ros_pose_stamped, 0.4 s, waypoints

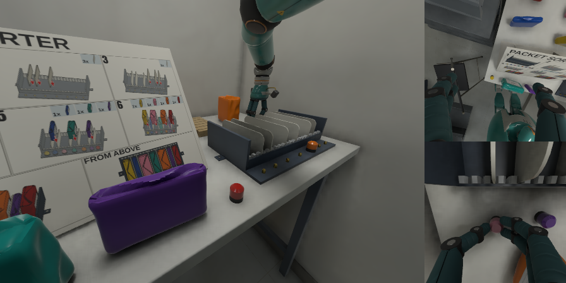R 471 -648 30, 0 0 -100, 18 98 0, 15, tips 0 -16 145, 12 16 146, -12 16 146. L 507 169 357, 0 0 -100, 0 -100 0, 126, tips 0 75 145, 12 -74 147, -12 -74 147. Base. Head -45 24. Camera 170 -65 200, 65 -64 -41, -71 -71 0
right_pose: {position: {x: 0.4709, y: -0.6476, z: 0.0298}, orientation: {x: 0.091, y: 0.996, z: -0.002, w: 0.000}}
right_gripper: {position: 0.0151}
right_thumb: {thumb_x: 0.0000, thumb_y: -0.0164, thumb_z: 0.1448}
right_index: {index_x: 0.0115, index_y: 0.0157, index_z: 0.1459}
right_middle: {middle_x: -0.0115, middle_y: 0.0159, middle_z: 0.1463}
left_pose: {position: {x: 0.5074, y: 0.1692, z: 0.3570}, orientation: {x: 1.000, y: 0.002, z: 0.002, w: 0.001}}
left_gripper: {position: 0.1261}
left_thumb: {thumb_x: 0.0000, thumb_y: 0.0751, thumb_z: 0.1454}
left_index: {index_x: 0.0115, index_y: -0.0741, index_z: 0.1465}
left_middle: {middle_x: -0.0115, middle_y: -0.0741, middle_z: 0.1465}
base: {forward: 0.0000, left: 0.0000, turn_left: 0.000}
head: {pan: -0.783, tilt: 0.420}

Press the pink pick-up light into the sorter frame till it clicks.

right_pose: {position: {x: 0.4686, y: -0.6456, z: 0.0853}, orientation: {x: 0.091, y: 0.996, z: -0.002, w: 0.000}}
right_gripper: {position: 0.0001}
right_thumb: {thumb_x: 0.0000, thumb_y: 0.0116, thumb_z: 0.1288}
right_index: {index_x: 0.0115, index_y: -0.0063, index_z: 0.1359}
right_middle: {middle_x: -0.0115, middle_y: -0.0071, middle_z: 0.1353}
base: {forward: 0.0001, left: -0.0001, turn_left: 0.000}
